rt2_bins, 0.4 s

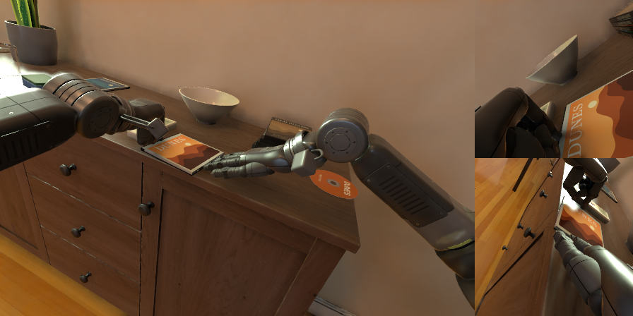R 639 -255 -16, 6 4 -100, 83 56 7, 28, tips 55 104 74, 27 144 97, 4 151 106, -18 145 97, -39 120 88. L 838 -108 14, 40 -28 -87, -71 51 -49, 0, tips 21 -44 81, 16 -55 127, 6 -43 74, -10 -40 66, -22 -39 60. Camera 330 -40 265, 77 -44 -46, -39 -90 21

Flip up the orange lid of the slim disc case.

0 129 128 134 128 128 128 179 128 128 128 128 128 128 129 129 126 128 128 128 128 128 128 128 127 127 128 128 128 255 128 128 128 129 132 126 128 128 128 128 128 128 128 128 128
